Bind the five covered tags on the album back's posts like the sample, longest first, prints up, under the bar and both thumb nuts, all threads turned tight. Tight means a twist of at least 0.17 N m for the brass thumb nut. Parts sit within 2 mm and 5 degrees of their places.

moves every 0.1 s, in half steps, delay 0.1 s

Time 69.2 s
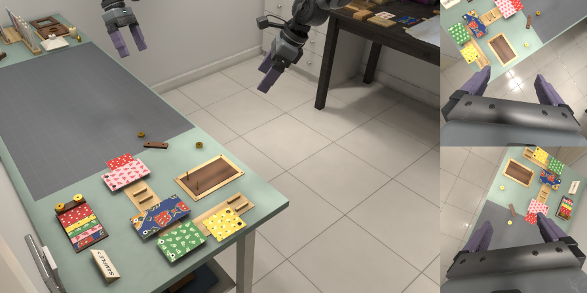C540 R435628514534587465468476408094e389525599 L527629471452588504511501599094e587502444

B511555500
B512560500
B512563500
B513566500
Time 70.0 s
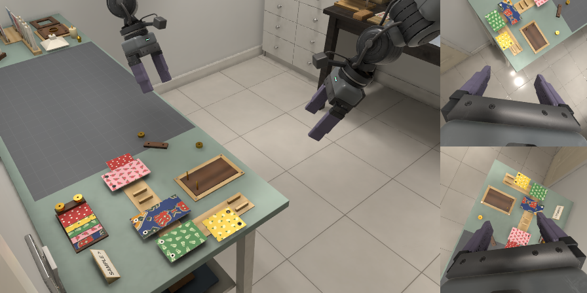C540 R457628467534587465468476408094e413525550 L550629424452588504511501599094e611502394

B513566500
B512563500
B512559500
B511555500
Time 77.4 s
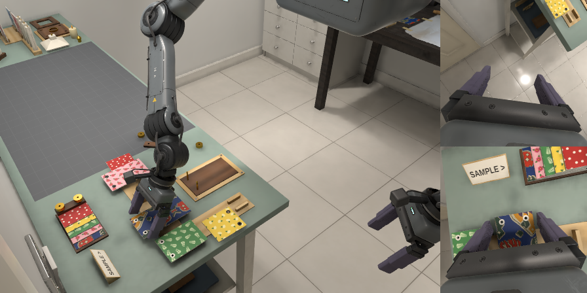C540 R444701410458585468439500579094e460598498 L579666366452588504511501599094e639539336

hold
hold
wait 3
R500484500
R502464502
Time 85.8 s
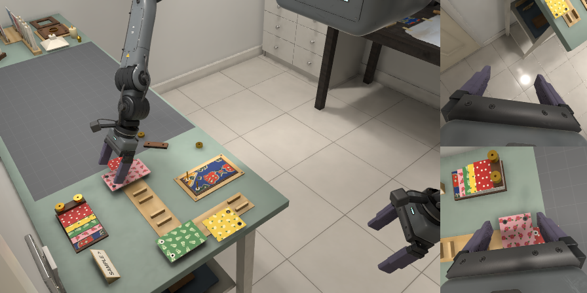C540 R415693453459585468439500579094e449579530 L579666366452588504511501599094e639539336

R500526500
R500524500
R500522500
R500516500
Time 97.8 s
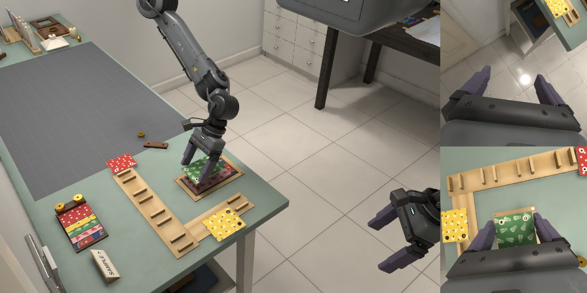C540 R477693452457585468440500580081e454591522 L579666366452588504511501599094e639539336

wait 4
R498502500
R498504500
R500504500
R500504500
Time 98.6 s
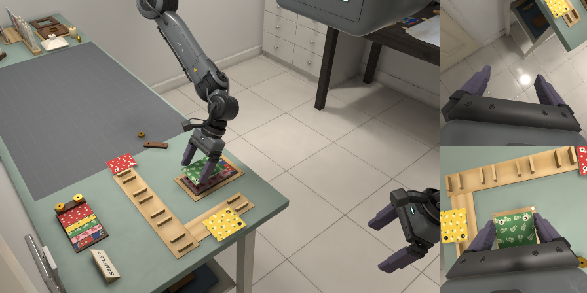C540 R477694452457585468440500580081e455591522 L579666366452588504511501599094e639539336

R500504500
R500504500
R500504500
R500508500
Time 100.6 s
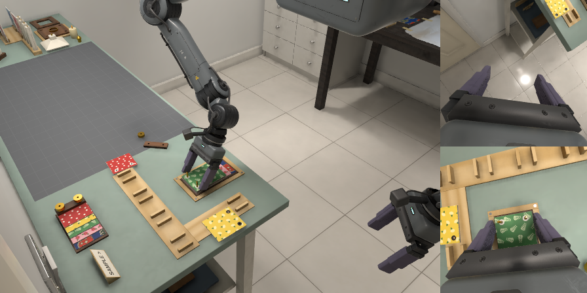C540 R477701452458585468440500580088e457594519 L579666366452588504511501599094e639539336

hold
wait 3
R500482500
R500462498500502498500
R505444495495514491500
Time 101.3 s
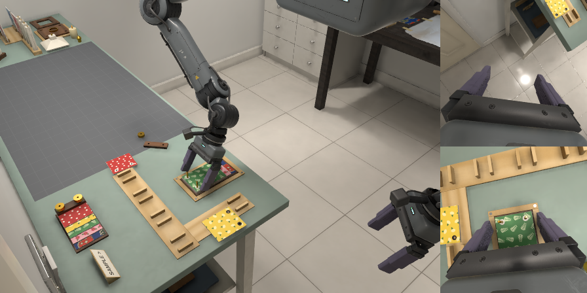C540 R477700452458585468440500580094e456594520 L579666366452588504511501599094e639539336

R510438487490530485500
R519456476481554473500
R525480465477572465500
R527492463477580463500
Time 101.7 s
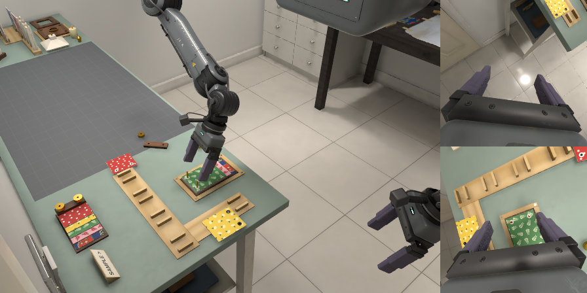C540 R479688448461587471461513591094e458593529 L579666366452588504511501599094e639539336

R523492463479582465500
R521492463480584467500
R523494463480588467500
R525496463482590467500
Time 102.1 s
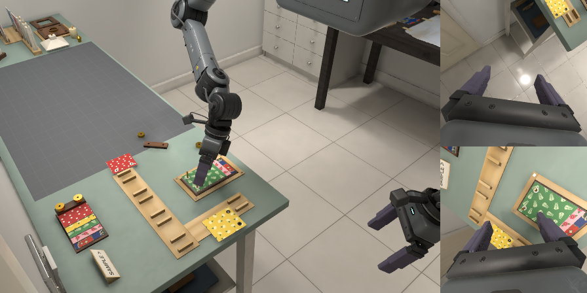C540 R485687441470593478526530592094e478609536 L579666366452588504511501599094e639539336

R523498465486590470500
R523500463490590472500
R523502463491590475500
R525504463493592477500
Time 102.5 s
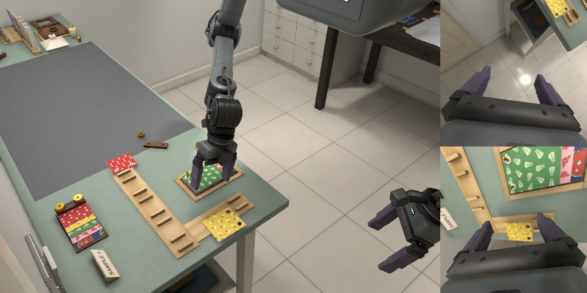C540 R491686433480597485584525549094e504621531 L579666366452588504511501599094e639539336

R525506463495592479500
R527506463497592479500
R527508463501592480500
R525508463502590482500
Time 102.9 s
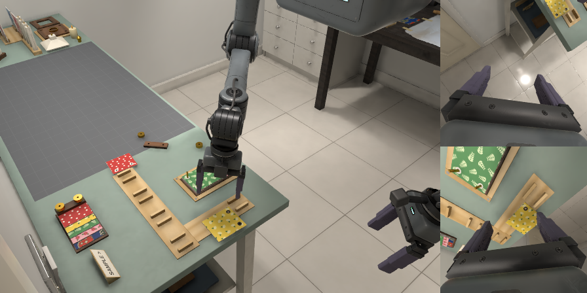C540 R496688425489599492598509481094e516626518 L579666366452588504511501599094e639539336

R523510465504586486500
R520522472506570489500
R515536482505550493500
R507538491503528496500
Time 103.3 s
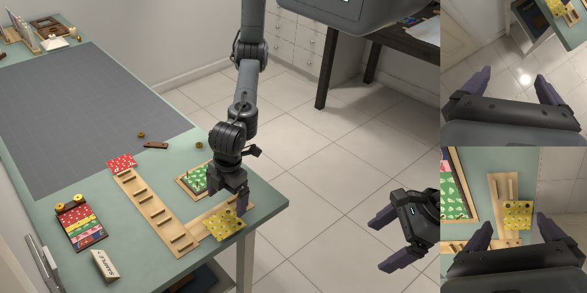C540 R502691417499600499568500426094e522626505 L579666366452588504511501599094e639539336

R502532498
R500520500
hold
hold
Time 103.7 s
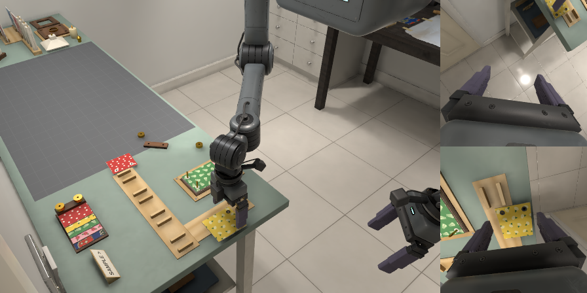C540 R503698416500600500558500418094e525626501 L579666366452588504511501599094e639539336

hold
hold
R500510500
R500522498
R500526498
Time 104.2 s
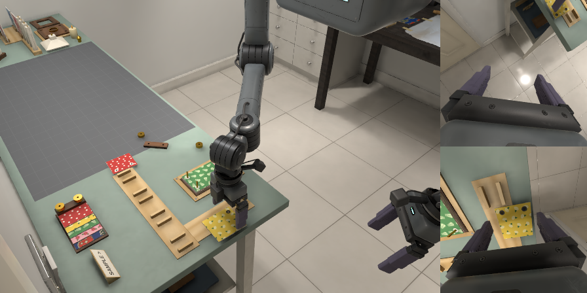C540 R503699416500600500558500419094e525626501 L579666366452588504511501599094e639539336

R500524498
R500520498
R500516500
R500510500
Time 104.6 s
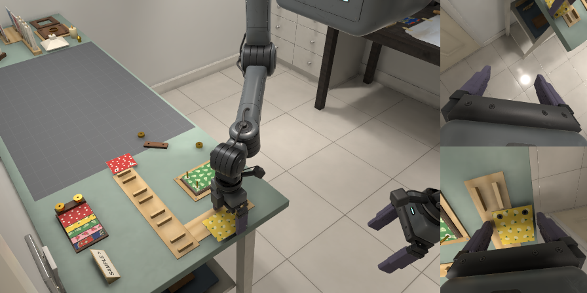C540 R503704416500600500558500419094e526626499 L579666366452588504511501599094e639539336

hold
hold
R500500500500500500479
hold
hold
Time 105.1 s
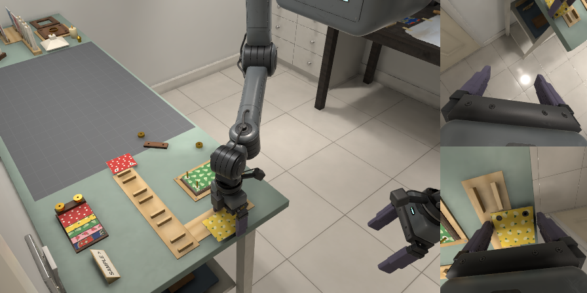C540 R503705416500600500558500419094e527626498 L579666366452588504511501599094e639539336

hold
hold
hold
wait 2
R500482500
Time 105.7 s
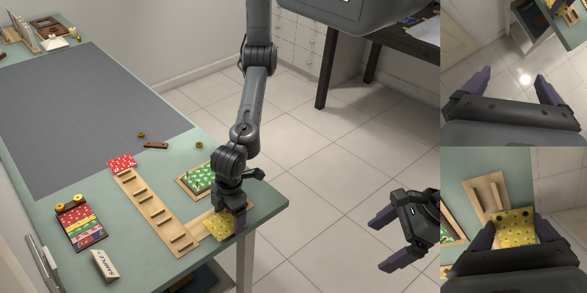C540 R503705416500600500558500419081e527626498 L579666366452588504511501599094e639539336

R498460500
R498434502500496500500
R495420505500486500500
R489440519500454500500
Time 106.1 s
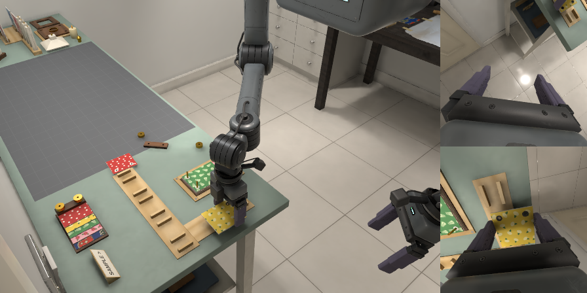C540 R503697416500600500559500419081e525626501 L579666366452588504511501599094e639539336

R483468534500420500500
R482486542500406500500
R480492542500406500500
R480492540500406500500
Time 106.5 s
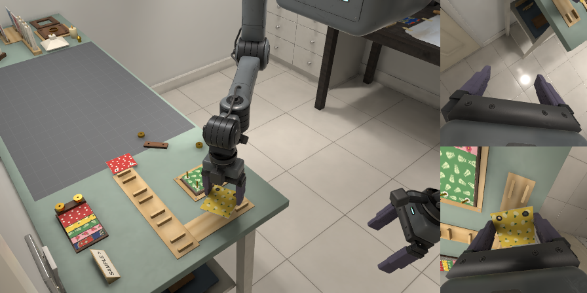C540 R499687423500600499594500467081e523627510 L579666366452588504511501599094e639539336

R480494540502404500500
R480496540502404500500
R481496538500406500500
R481498538500406500500
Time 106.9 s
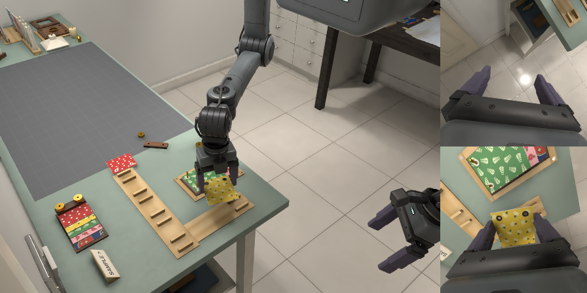C540 R494686432500600500592500539081e526626516 L579666366452588504511501599094e639539336

R481500538500406500500
R480504540500406500500
R482506540500406500500
R480506540500404500500
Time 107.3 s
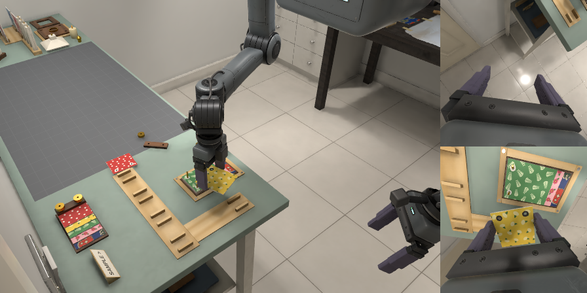C540 R491686439500600500552500586081e530626519 L579666366452588504511501599094e639539336

R480508540502406500500
R481508538502406500500e507498505
R481510538500408500500
R484518532500420500500
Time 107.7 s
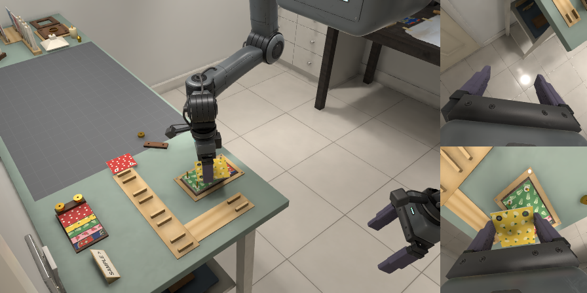C540 R487688448500600500482500598081e533625520 L579666366452588504511501599094e639539336

R486526526500438500500
R492528513500466500500
R497528504500488498500
R500518500
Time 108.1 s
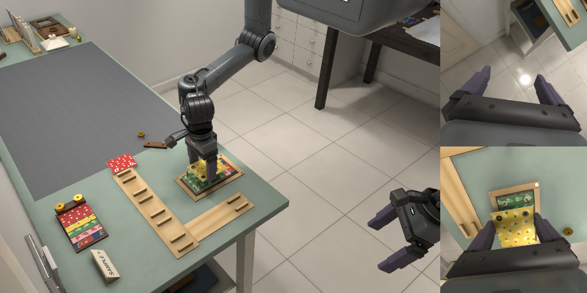C540 R484694454500600500439500579081e527625524 L579666366452588504511501599094e639539336

hold
hold
hold
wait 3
R490500501
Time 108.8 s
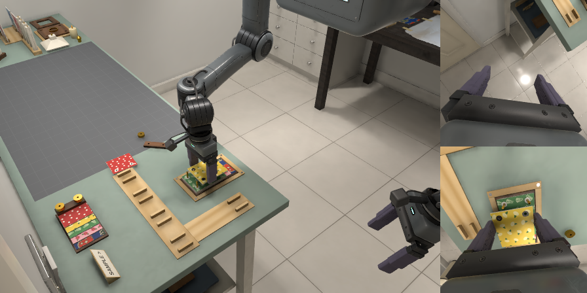C540 R484695454500600500439500579081e525625524 L579666366452588504511501599094e639539336

R478500499
R474500496
R480500497500500502500
R490502501
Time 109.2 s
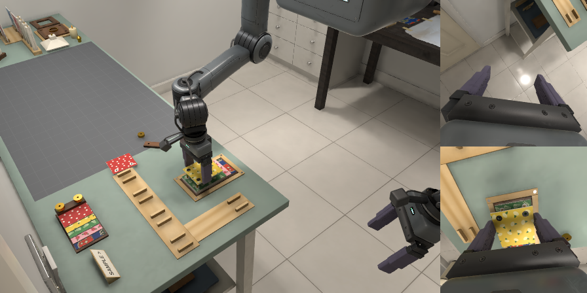C540 R480695453500600500439500579081e524625522 L579666366452588504511501599094e639539336

R496504501
hold
R500504498
hold
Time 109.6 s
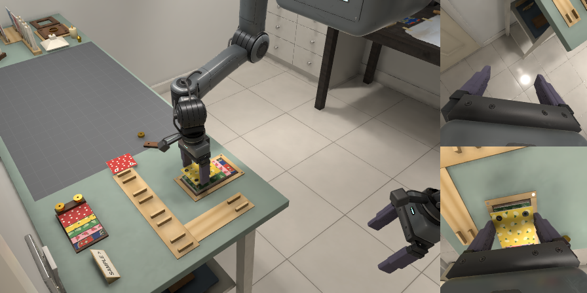C540 R479696453499600500439500579081e522625523 L579666366452588504511501599094e639539336

R500504502
R500506500
R500508500
R500512500
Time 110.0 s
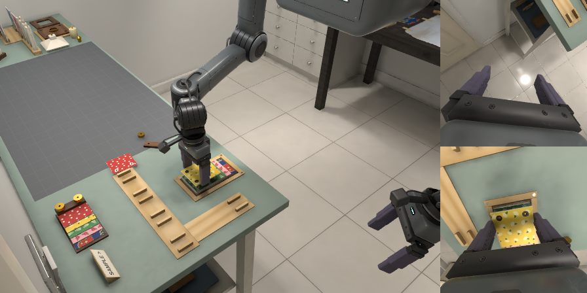C540 R479697453499600500439500579081e520625524 L579666366452588504511501599094e639539336

R502518500
R500522500
R500520500
R498512500
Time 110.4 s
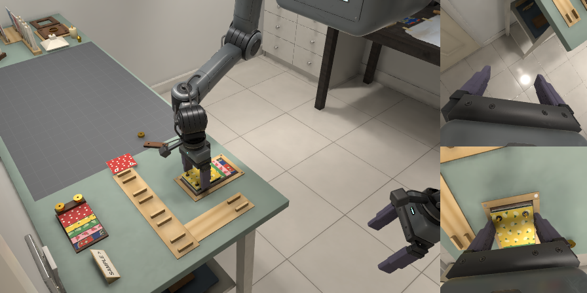C540 R479701453499600500439500579081e516624526 L579666366452588504511501599094e639539336

R500504500
hold
hold
R500500500500500500513
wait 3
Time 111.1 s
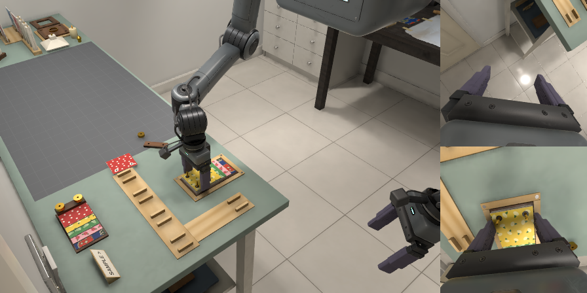C540 R479702453499600500439500579081e514624527 L579666366452588504511501599094e639539336

hold
hold
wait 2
R500482500
R498462500500498500500
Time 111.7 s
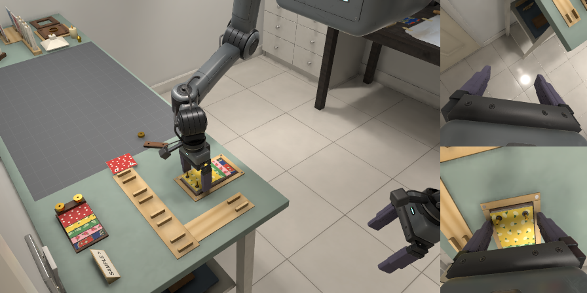C540 R479702453499600500439500579094e514624527 L579666366452588504511501599094e639539336

R490444503498490502500
R471434508495480503500
R439448520491460509500e532504472
R412470526484440512500e489500505
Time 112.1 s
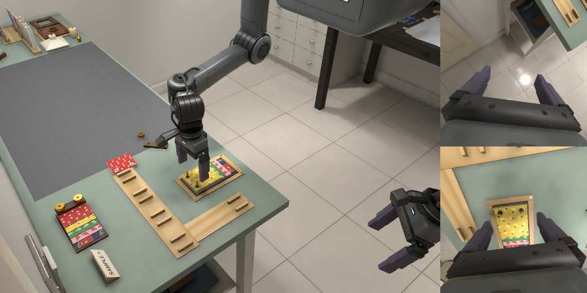C540 R476691454498600497433501574094e524626520 L579666366452588504511501599094e639539336

R396480534482432512500e444496523
R397482530478432511500e398484553
R401488527477430507500e365462587
R403496531477430503500e354440591
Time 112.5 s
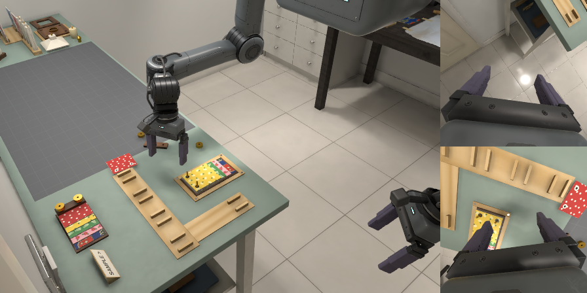C540 R455685460494598481406501534094e513624525 L579666366452588504511501599094e639539336

R405504531476432499500e355424571
R411510530476436497500e365422540
R434508525484452498500e406442511
R460506513490472499500e438460498
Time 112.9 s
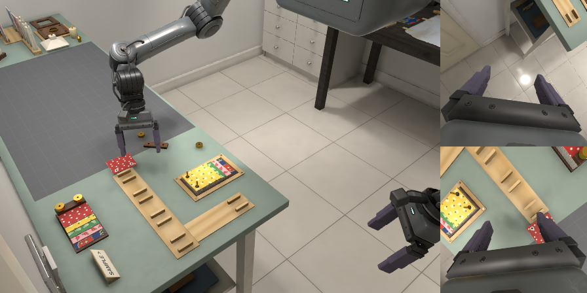C540 R435686467508593465402502483094e483610540 L579666366452588504511501599094e639539336

R479508503492480497500e437450503
R479506505494482497500e426432508
R472504512494482497500e425426502
R476506513494482497500e433430489
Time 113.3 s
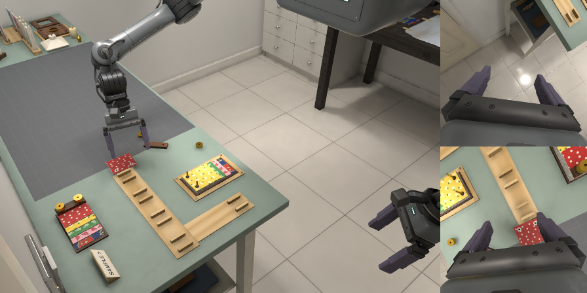C540 R428687468517591462407502464094e468598540 L579666366452588504511501599094e639539336

R478508513494482497500e440436478
R480516513496484497500e448446467
R480522513497484495500e456460452
R482526512497484495500e465472443
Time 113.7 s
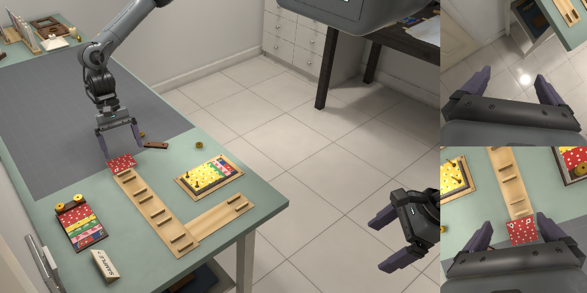C540 R422689471523589460412502452094e454584536 L579666366452588504511501599094e639539336

R485526508498488498500e478486451
R495528505500494500500e493502465
R502524502e501510480
hold
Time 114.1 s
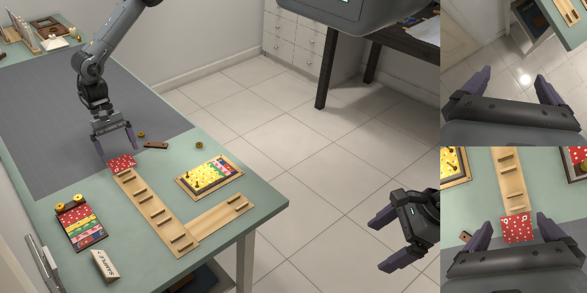C540 R419694473528588461417502445094e449581525 L579666366452588504511501599094e639539336

hold
R500500502
hold
hold
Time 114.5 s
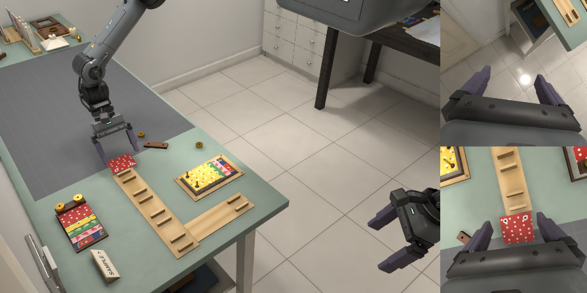C540 R419696473528588461417502445094e449582524 L579666366452588504511501599094e639539336

hold
R500512500498500502500
R500524498
R503530496498500502500e502512482
R501528496e502508482
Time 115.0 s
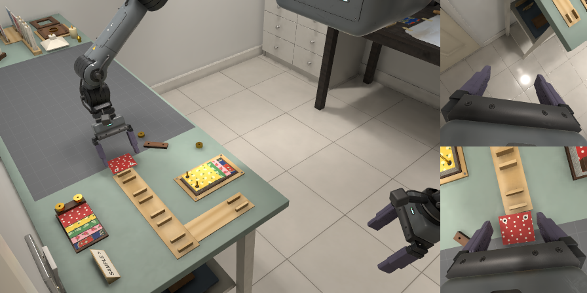C540 R419699473528587460417501445094e450583523 L579666366452588504511501599094e639539336

R500522500e504510484
R500518498e504508482
R500512498
hold
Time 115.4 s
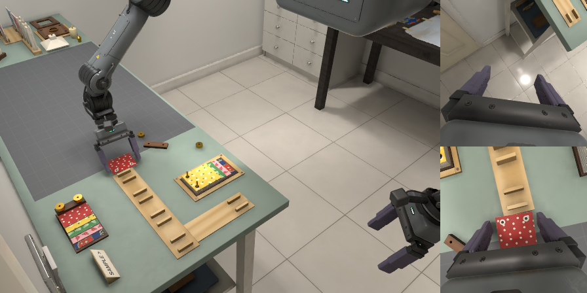C540 R419703472527587459417500445094e450585519 L579666366452588504511501599094e639539336

hold
R500500502500502500479
hold
hold
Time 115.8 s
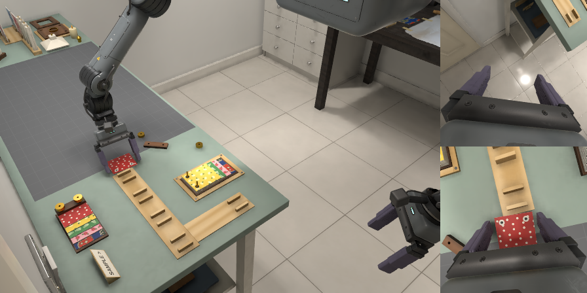C540 R419704472527587459416500445094e450586518 L579666366452588504511501599094e639539336

hold
hold
hold
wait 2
R500482500
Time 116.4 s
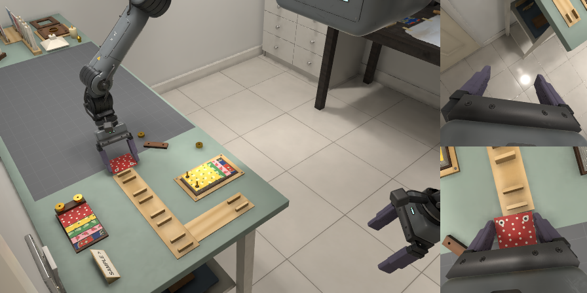C540 R419704472527587459416500445081e451586518 L579666366452588504511501599094e639539336

R500460500e485460536
R500434500500502500500e479436554
R513420496500508500500e484430573
R544436486500530500500e505448594
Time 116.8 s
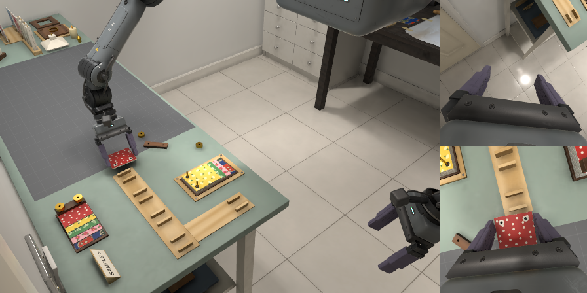C540 R419696472526587459416500446081e448578526 L579666366452588504511501599094e639539336

R576460476500550500500
R595474469500562500500
R596478465502568500500
R596484465502570500500
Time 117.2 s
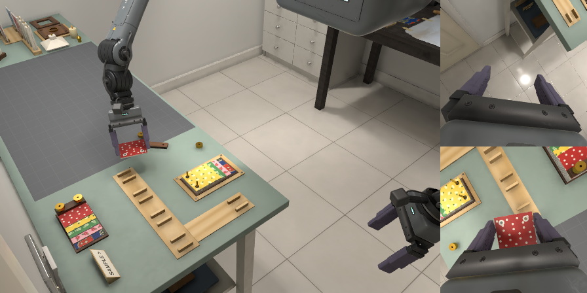C540 R433686468511588454403500476081e452570546 L579666366452588504511501599094e639539336

R597492467500568500500
R599502469500568500500
R599510471502570500500
R597516473502570498500
